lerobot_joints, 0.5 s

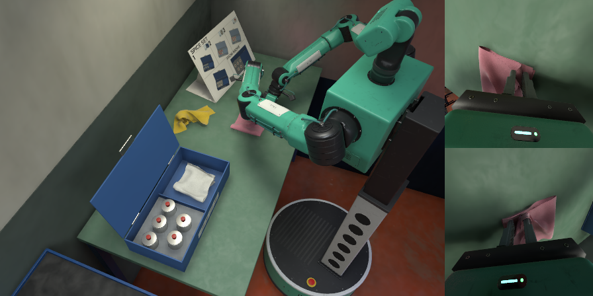R joints 71 40 -107 104 -98 39 -136, 505 -85 875, 0 49 -87, -30 83 47, 20. L joints 67 -13 -94 41 -112 101 77, 603 -54 873, -17 44 -88, 30 -83 -47, 14. Torso joints 761. Base. Camera -140 946 2135, 42 -46 -78, -75 -66 -1
{"right_j1.pos": 71.5, "right_j2.pos": 40.4, "right_j3.pos": -106.9, "right_j4.pos": 103.7, "right_j5.pos": -97.8, "right_j6.pos": 39.2, "right_j7.pos": -136.1, "right_grip.pos": 18, "left_j1.pos": 66.7, "left_j2.pos": -12.9, "left_j3.pos": -94.0, "left_j4.pos": 40.7, "left_j5.pos": -112.4, "left_j6.pos": 101.2, "left_j7.pos": 77.3, "left_grip.pos": 13, "t1.pos": 761.4, "forward.pos": 0.0, "left.pos": 0.0, "turn_left.pos": 0.0}

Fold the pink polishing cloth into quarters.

{"right_j1.pos": 72.2, "right_j2.pos": 40.4, "right_j3.pos": -107.4, "right_j4.pos": 103.9, "right_j5.pos": -99.0, "right_j6.pos": 40.5, "right_j7.pos": -134.8, "right_grip.pos": 18, "left_j1.pos": 66.8, "left_j2.pos": -12.9, "left_j3.pos": -93.7, "left_j4.pos": 41.1, "left_j5.pos": -112.4, "left_j6.pos": 100.3, "left_j7.pos": 77.4, "left_grip.pos": 18, "t1.pos": 761.4, "forward.pos": 0.0, "left.pos": 0.0, "turn_left.pos": 0.0}
